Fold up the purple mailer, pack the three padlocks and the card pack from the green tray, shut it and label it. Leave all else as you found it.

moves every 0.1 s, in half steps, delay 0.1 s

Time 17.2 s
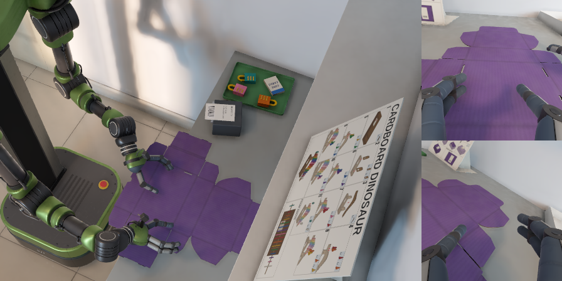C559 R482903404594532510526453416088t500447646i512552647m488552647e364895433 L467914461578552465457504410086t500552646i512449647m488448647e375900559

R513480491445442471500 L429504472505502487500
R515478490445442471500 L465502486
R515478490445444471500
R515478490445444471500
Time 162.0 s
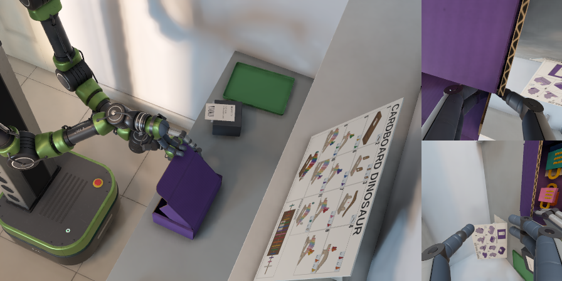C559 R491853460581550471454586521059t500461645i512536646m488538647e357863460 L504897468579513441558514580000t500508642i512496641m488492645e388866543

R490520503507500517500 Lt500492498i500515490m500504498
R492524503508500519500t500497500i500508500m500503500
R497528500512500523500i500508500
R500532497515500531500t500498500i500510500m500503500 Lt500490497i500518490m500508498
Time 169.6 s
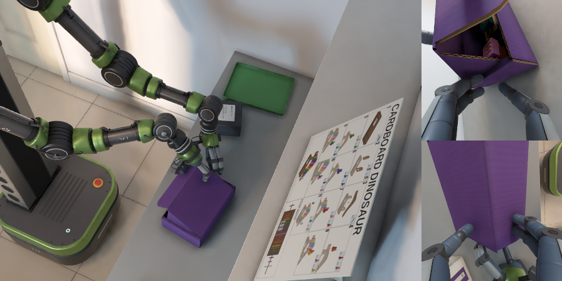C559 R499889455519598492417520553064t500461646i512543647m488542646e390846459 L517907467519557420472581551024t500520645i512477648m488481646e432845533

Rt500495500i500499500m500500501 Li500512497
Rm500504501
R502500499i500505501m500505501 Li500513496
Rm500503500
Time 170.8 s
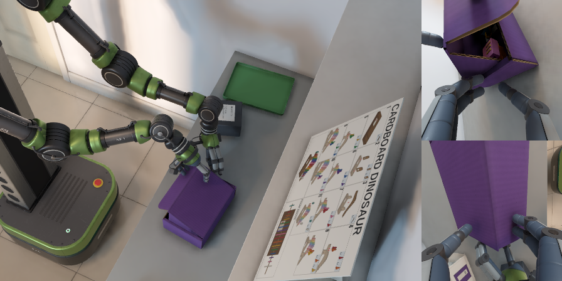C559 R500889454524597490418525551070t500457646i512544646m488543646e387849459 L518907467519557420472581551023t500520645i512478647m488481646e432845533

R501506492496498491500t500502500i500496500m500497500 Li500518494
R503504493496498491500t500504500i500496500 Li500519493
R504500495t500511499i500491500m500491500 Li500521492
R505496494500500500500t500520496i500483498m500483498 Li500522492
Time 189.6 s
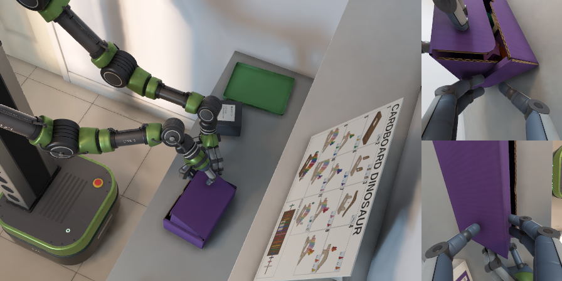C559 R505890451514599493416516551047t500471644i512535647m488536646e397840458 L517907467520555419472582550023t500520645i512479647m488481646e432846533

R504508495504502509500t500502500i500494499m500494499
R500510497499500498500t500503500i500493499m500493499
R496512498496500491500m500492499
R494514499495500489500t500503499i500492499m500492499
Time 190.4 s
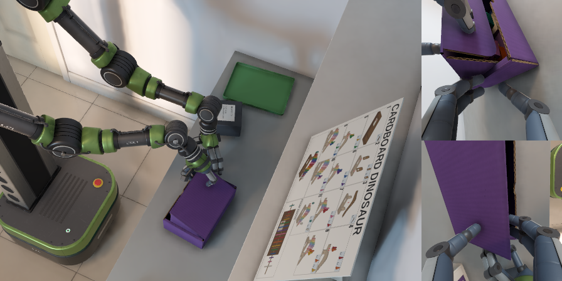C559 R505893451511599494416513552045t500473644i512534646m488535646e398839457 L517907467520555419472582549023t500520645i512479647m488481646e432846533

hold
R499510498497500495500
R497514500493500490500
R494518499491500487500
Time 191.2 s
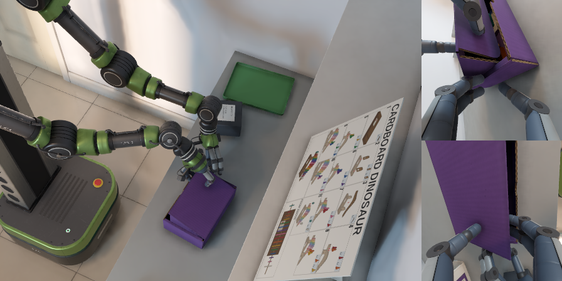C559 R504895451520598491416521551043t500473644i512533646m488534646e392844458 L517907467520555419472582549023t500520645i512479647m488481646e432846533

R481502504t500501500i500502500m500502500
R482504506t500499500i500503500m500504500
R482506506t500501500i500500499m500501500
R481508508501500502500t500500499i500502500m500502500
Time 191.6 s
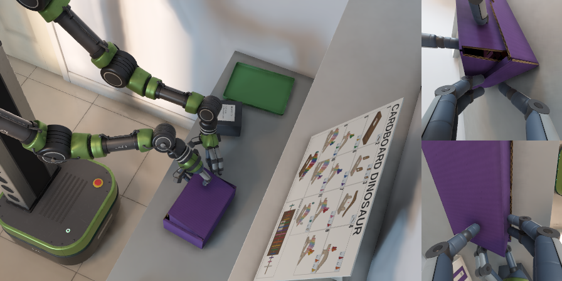C559 R501895452522597497415521549047t500470644i512535646m488535646e388848457 L517906467520555419472582549023t500520645i512479647m488481646e432846533

R480508510502500503500t500498499i500505500m500505500 L487520507
R480510510503500505500t500487500i500510500m500510500 L492500506505498504500
R481512508505502507500t500486500i500507500m500507500 L494478509505496504500
R485516506503502508500t500486501 L492462530
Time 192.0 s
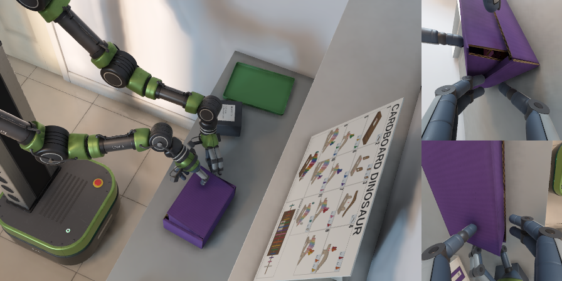C559 R498895454521598498415520549059t500464644i512540646m488540646e386850457 L517906467520555419472582549021t500520645i512482646m488481646e431846533

R487518507503500508500t500491501 L486454557i500525485
R489520505t500494501 L480444578i500491506
R489520505503500505500t500497501 L470446593502496499500t500503500i500473515m500498500
R491522504t500500501 L460456602501478494500t500504500i500471514m500496500
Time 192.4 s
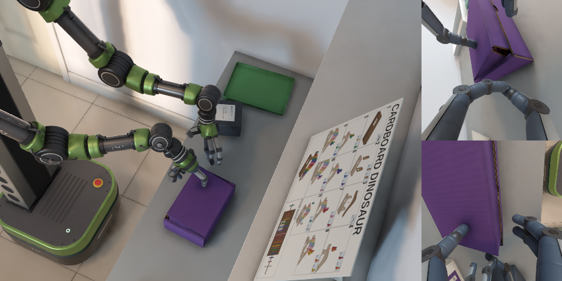C559 R497898455518598499414516549076t500450645i512543646m488544646e385850457 L516898476521557421470581551007t500520645i512512631m488481646e427850537

R492524503502500503500t500502500 L454464604500458490500i500475509
R494522502t500504500 L449474603498440487500
R494514499t500505500 L446480603498430484500
R488486494t500506500 L444482604498424484500
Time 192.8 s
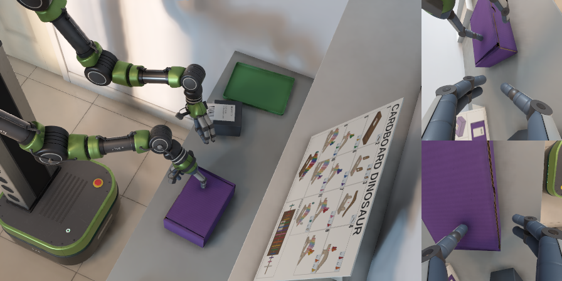C559 R496902455517599500414514550077t500449645i512543646m488544646e385850457 L509891494540556428464582544028t500524645i512480646m488477646e410861546

R482458486t500505500i500495500m500495500 L443482602498424484500
R482440468506502498500t500511500i500488500m500488500 L443482602497424482500
R487442450511504495500t500512500i500488500m500488500 L445482601499424481500
R495460420519508492500t500512500i500488500m500488500 L445484601499422481500
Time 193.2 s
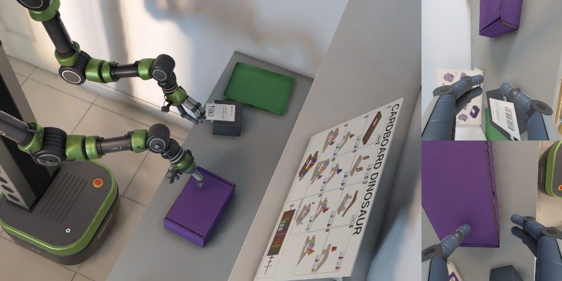C559 R494896453517599501414514550066t500456645i512539646m488539646e383852456 L500888514574550454456587524030t500524645i512478646m488477646e385867552

R503474397527512486500t500512500i500488500m500488500 L449484593498428484500
R507484382530514483500t500512500i500489500m500488500 L464490563499450488500
R507488379532514482500t500512500i500489500m500489500
R507488379533514481500t500512500i500489500m500489500 L496498508
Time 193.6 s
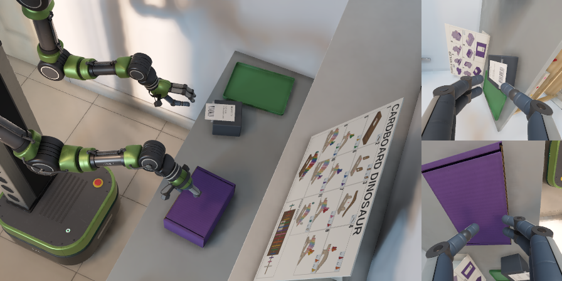C559 R494890437524596514419512557036t500471645i512524646m488524646e381853448 L492885531590542490459591504030t500524645i512478646m488477646e367867556

R507488379533516481500t500512500i500496500m500496500
R507488379533516481500t500505500i500495500m500495500
R505486380532516482500t500502500i500499500m500499500
R505486380530514481500t500505498i500495499m500495499
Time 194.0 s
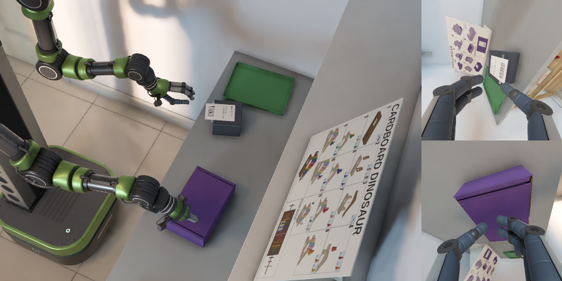C559 R496888413539586532427507568013t500485646i512515646m488515646e381851434 L491885532591541493459591503030t500524645i512478646m488477646e366867556

R506488388529514482500t500502500i500497500m500497500
R503492422521510488500t500505498i500496499m500496499
R500494463t500500501i500500501m500500501
R499496491t500504499i500497499m500497499
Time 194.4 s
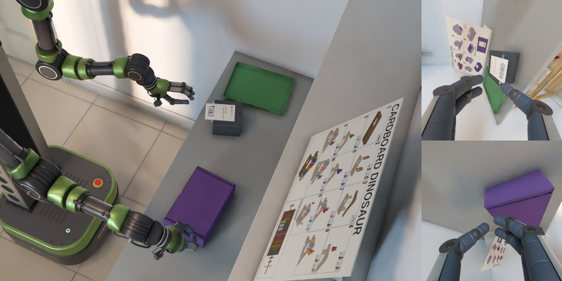C559 R497886396548577542432503573007t500488645i512512646m488512646e382848426 L491885532591541493459591503030t500524645i512478646m488477646e366867556

Rt500498501i500501500m500501500
hold
Rm500502501
R498500501i500501501
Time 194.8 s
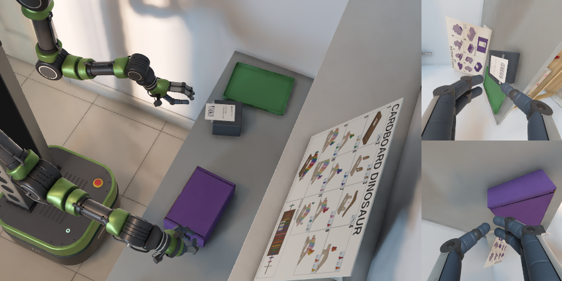C559 R498886395549576542433502574007t500487645i512512646m488512646e382847425 L491885532591541493459591503030t500524645i512478646m488477646e366867556

R500500503
R498500504
hold
hold
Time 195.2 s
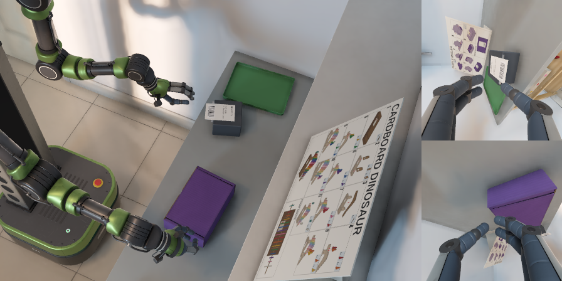C559 R498886395549576542433502574009t500487645i512512647m488513647e382847425 L491885532591541493459591503030t500524645i512478646m488477646e366867556

hold
L514534500500498486500
L529568499497498472500
L538590498498498462500
L540588498496498461500
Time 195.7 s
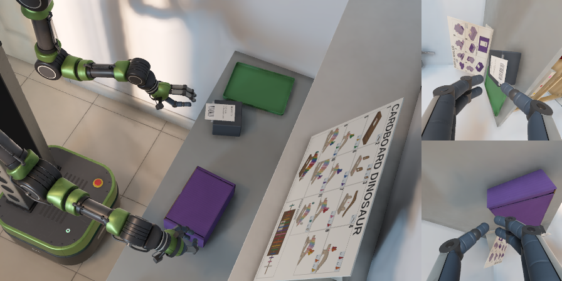C559 R498886395549576542433502574009t500487645i512512647m488513647e382847426 L494890532594534493466594502030t500524645i512478646m488477646e365867557

L542568497498500470500
L545544497499500481500
L549522497
L550510498
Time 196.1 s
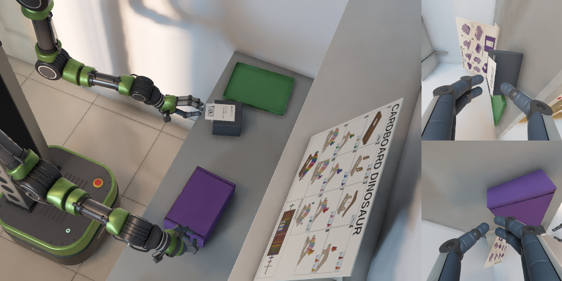C559 R498886395549576542433502574009t500487645i512512647m488513647e382847426 L502903531599515494485599501030t500524645i512478646m488477646e367867556

L534502500
hold
hold
Lt500496500i500504500m500504500
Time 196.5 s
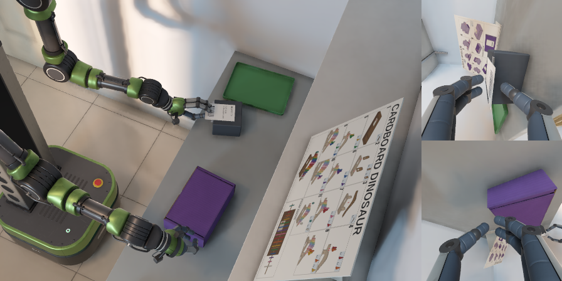C559 R498886395549576542433502574009t500487645i512512647m488513647e382847426 L509904531599514494486599501030t500524645i512478646m488477646e373867555

R498498501 Lt500495500i500505500
Lt500495500m500505500
Lt500495500i500505500m500505500
Lt500495500i500505500m500505500
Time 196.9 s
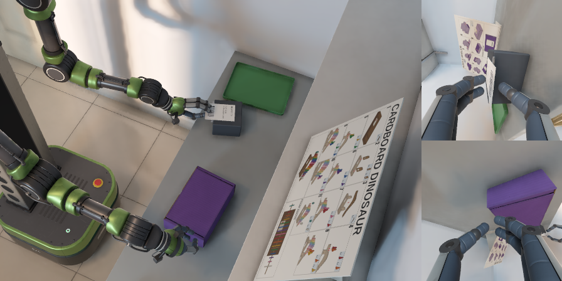C559 R498886395549576542433502574009t500487645i512512647m488513647e382847426 L509904531599514494486599501021t500520645i512482646m488481646e373867555

Lt500495500i500505500m500505500
Lt500495500i500505500m500505500
Lt500495500i500505500m500505500
Lt500495500i500505500m500505500
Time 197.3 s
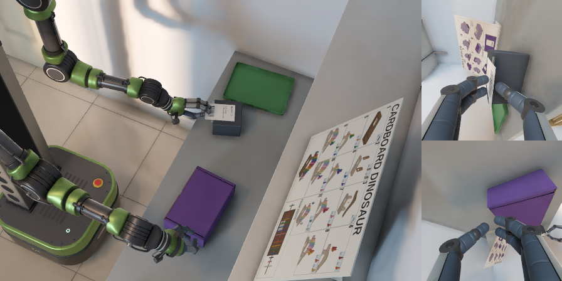C559 R498886395549576542433502574009t500487645i512512647m488513647e382847426 L509904531599514494486599501010t500514645i512487647m488486646e373867555

Lt500495500i500505500m500505500
Lt500495500i500505500m500505500
Lt500496500i500505500m500505500
Lt500495497i500504498m500504498
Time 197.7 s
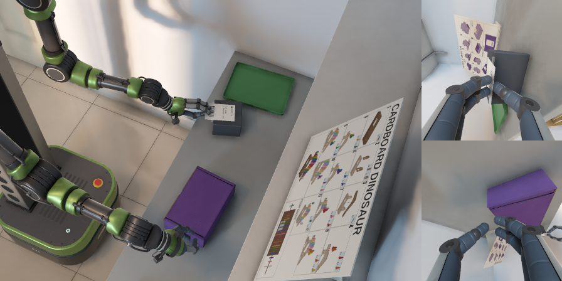C559 R498886395549576542433502574009t500487645i512512647m488513647e382847426 L509904531599514494486599501000t500508646i512492647m488492647e373867555

Lt500483490i500513493m500512493
Lt500474483i500520488m500519489
Lt500472481i500523487m500521488
Lt500473482m500521488
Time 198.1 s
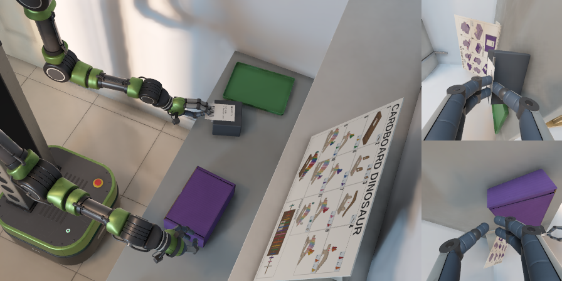C559 R498886395549576542433502574009t500487645i512512647m488513647e382847426 L510904531599514494486599501000t500506644i512494646m488494646e373867555

Lt500474483
hold
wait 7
L474492501
L455484503
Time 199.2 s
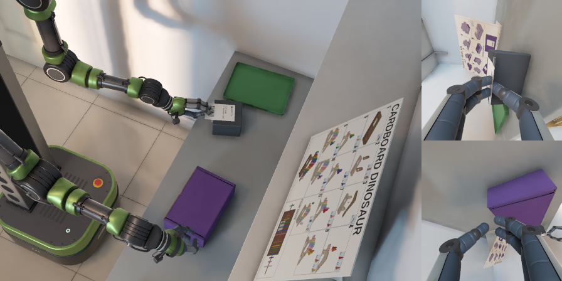C559 R498886395549576542433502574009t500487645i512512647m488513647e382847426 L510904531599514494486599501000t500505644i512494646m488494645e373867555

L439478504
L439466504t500477486i500524486m500522488
L442448505
L442428502t500476484i500523487
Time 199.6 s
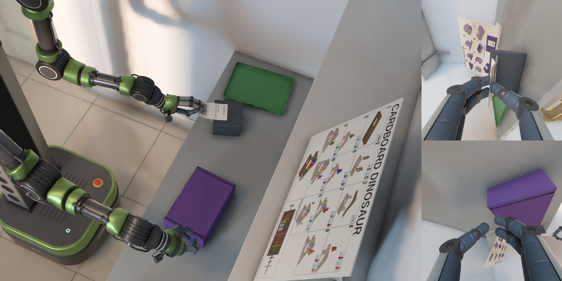C559 R498886395549576542433502574009t500487645i512512647m488513647e382847426 L501901532599515494485599501000t500504643i512493646m488493646e365867557

L449416497
L453416487
L465430458499506498500
L479452429499510498500
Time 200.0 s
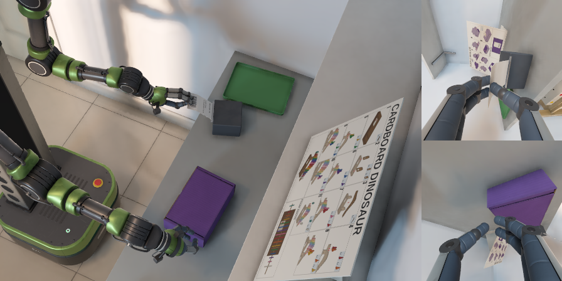C559 R498886395549576542433502574009t500487645i512512647m488513647e382847425 L491887531599515494485599501000t500504643i512493646m488493646e356865560

L494474399499514498500
L503490380500516500500
L507498369500518500500
L508502367500518500500
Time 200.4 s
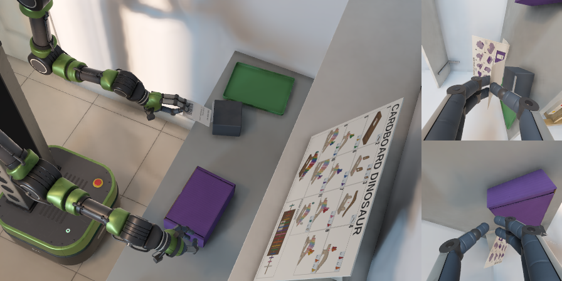C559 R498886395549576542433502574009t500487645i512512647m488513647e382847425 L489881515598514487486599502000t500504643i512493646m488493646e361866562

L507502365500518500500
L507500365500520500500
L507500365500520500500
L508500367500520500500
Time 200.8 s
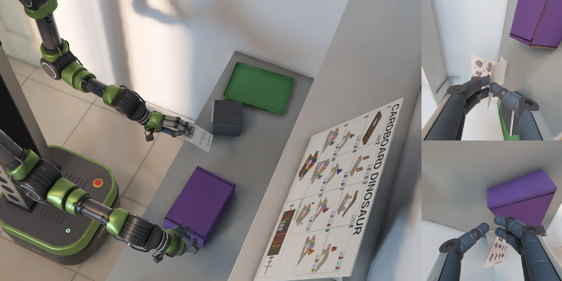C559 R498886395549576542433502574009t500487645i512512647m488513647e382847426 L491881490596514476486599503000t500504643i512493646m488493646e373867556

L508500367500518500500
L508500367500518500500
L508500367500518500500
L506500368498518501500
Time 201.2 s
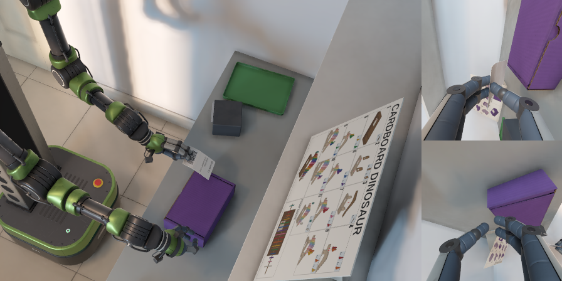C559 R498886395549576542433502574009t500487645i512512647m488513647e382847426 L492882465593514466487599505000t500504643i512493646m488493646e383867545

L506500368498518501500
L506500375500518500500
L505498415500514500500
L501498460
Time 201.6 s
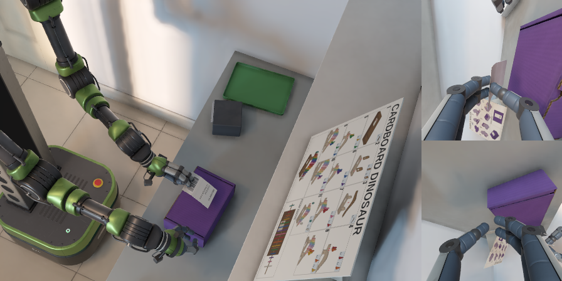C559 R498886395549576542433502574009t500487645i512512647m488513647e382847426 L494882440589514456488599506000t500504643i512493646m488493646e393863532

hold
hold
hold
hold
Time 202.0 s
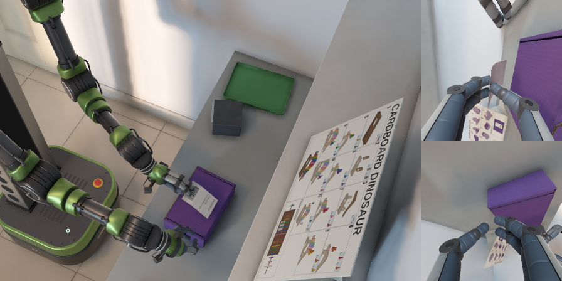C559 R498886395549576542433502574009t500487645i512512647m488513647e382848426 L494882435587514453488599506000t500504643i512493646m488493646e395862529

hold
L501500504
hold
hold
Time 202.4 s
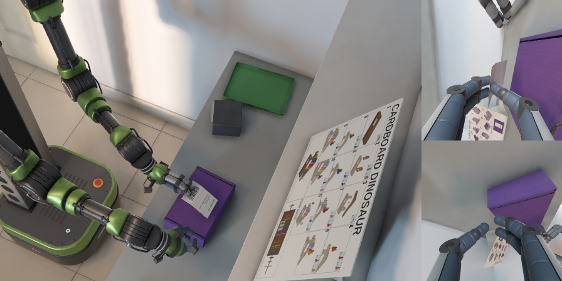C559 R498886395549576542433502574009t500487645i512512647m488513647e382847426 L494882435587514453488599506000t500504643i512493646m488493646e395862529

hold
hold
L498520501
L498538501
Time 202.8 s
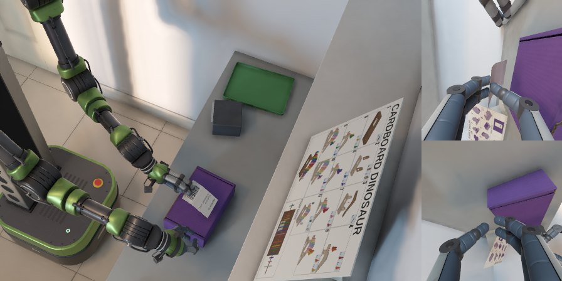C559 R498886395549576542433502574009t500487645i512512647m488513647e382847426 L494882435587514453488599506000t500504643i512493646m488493646e395862529

L500544503
R501500509 L498536504501500502500
R516506540 L493526505504500509500
R534514574500498500500 L491520504510500517500
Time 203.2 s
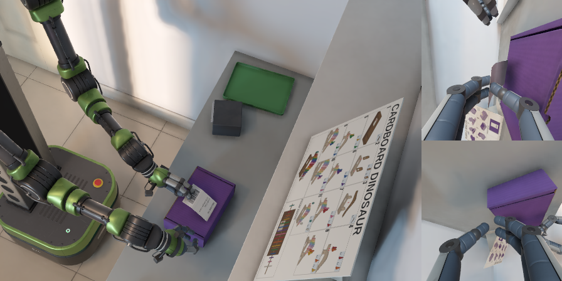C559 R498887396549576542433502574009t500487645i512512647m488513647e382847426 L494890435587515453487599507000t500504643i512493646m488493646e395862529

R544520599 L490516507513500525500
R548520605500496500500 L490516507515500528500
R548522605 L492516506514500530500
R545522601499496498500 L492514503515500528500
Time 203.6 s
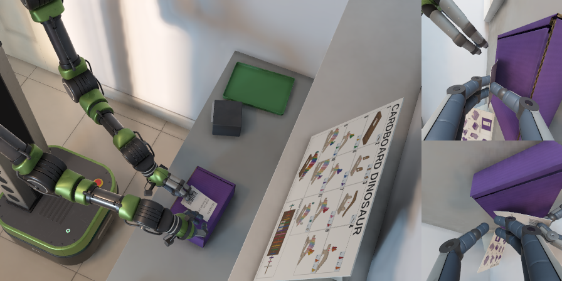C559 R507891415548576544431502572009t500487645i512512647m488513647e387846433 L492894436583533455470594516000t500504643i512493646m488493646e397860526

R531534578 L495514503515500528500
R514544551 L497510502513500525500
R501544526 L497506502509500516500
R497536510 L497500502503500508500t500481489i500518491m500517492
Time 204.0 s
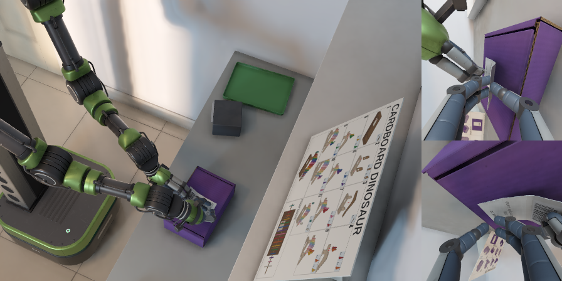C559 R512897425548576544430503572009t500487645i512512647m488513647e389845437 L492897437577548459457588522000t500504643i512493646m488493646e401858523

R495522503 Lt500493497i500506498m500506498
L498498501t500501500i500499500m500499500
L498496501t500502500i500498500m500498500
L500492500t500503499i500497499m500497499
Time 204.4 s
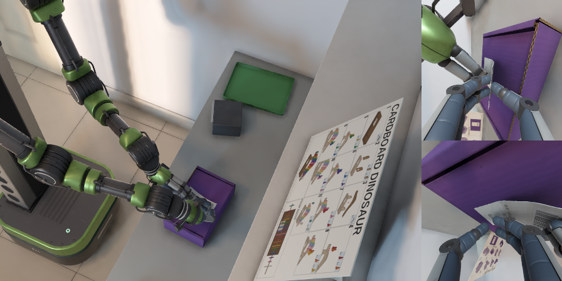C559 R512899426549575544430503572007t500487645i512510645m488513647e390845437 L492897437576550459456587523000t500506644i512492647m488492647e402858522

Ri500503502 L500490500t500504499i500496499m500496499
Ri500503503 L498488501t500504500i500496500m500497500
Ri500503503 Lt500508501i500494500m500495501
Ri500503503 Lt500508501m500495501
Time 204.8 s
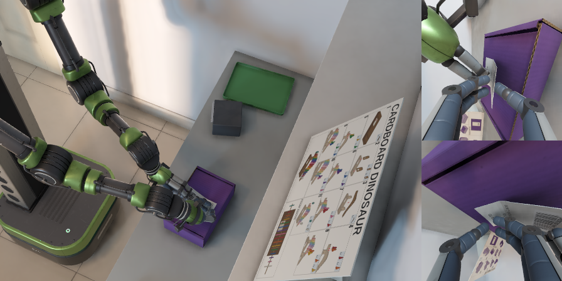C559 R512899426549576544430503572008t500487645i512511645m488513647e390845437 L492895437576550459456587523007t500512644i512488646m488488646e402858522

Ri500504503 Lt500508501
Lt500505501
L491498504
Ri500505503 L483498510
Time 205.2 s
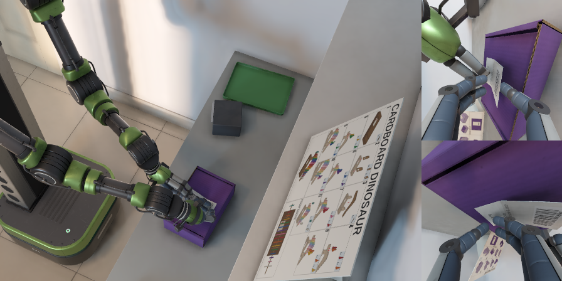C559 R512899426549576544430503572008t500487645i512511646m488513647e390845437 L491895437576550459456587523021t500522646i512484646m488484647e402858522

L468498518t500499500
L454496525t500497499
Ri500502503 L445494530t500496498
R497516502i500498502 L438494534501500502500t500500498i500495500m500495500
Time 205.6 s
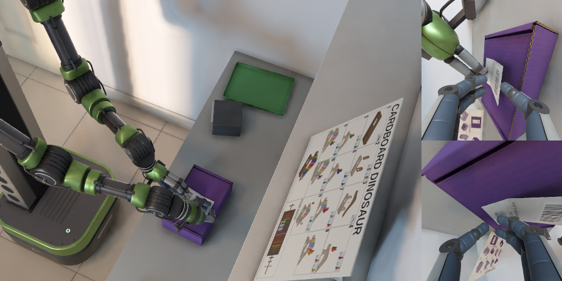C559 R512898426548575544430502572012t500487645i512520648m488513647e390845437 L486894440577549459456587523022t500523647i512484646m488484647e397860526

R497504502i500494501 L431486544t500508497i500488500m500488500
R491492504i500493500 L435478554t500508499
R469490515i500493499 L460476571498504501500t500505500m500493500
R448492527i500494498 L487474588497506502500
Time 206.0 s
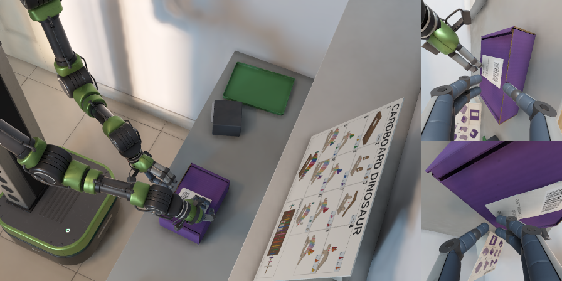C559 R511898427548576544430502572010t500487645i512515649m488513647e389845437 L475892448576550459456586523038t500528645i512474646m488474647e391864533

R448506527i500498498 L507470603497508502500
R467512519 L514468608497508502500
R483502510 L518470608497508502500
R483486510i500501500 L521472605497506502500
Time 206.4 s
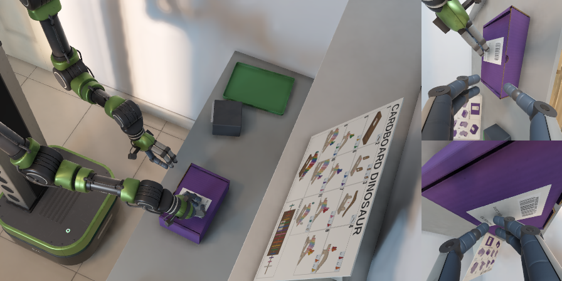C559 R503899430548576543430503572008t500487645i512511647m488513647e381852440 L476887466573551454455586524040t500529645i512472646m488472647e385866544

R466486517 L521474605497506502500
R451494525 L518472605496506501500
R456510521 L517472606496508501500
R475514513t500496500i500505500m500504500 L515472600497506502500
